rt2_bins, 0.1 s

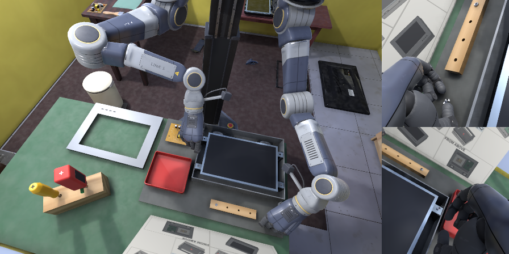R 454 -72 955, 2 18 -98, 99 -14 0, 7, tips 17 31 106, 18 63 108, 7 43 74, -10 40 66, -21 39 59. L 667 183 848, 0 0 -100, -62 79 0, 8, tips 18 -31 107, 18 -63 108, 6 -44 74, -10 -40 66, -22 -39 60. Base. Camera 760 -86 1576, -52 -3 -86, -8 100 1

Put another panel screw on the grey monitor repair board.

0 128 128 128 128 128 128 234 128 128 128 128 128 128 128 128 128 128 128 128 128 128 128 128 128 128 128 128 128 234 128 128 128 128 128 128 128 128 128 128 128 128 128 128 128 128 128 128
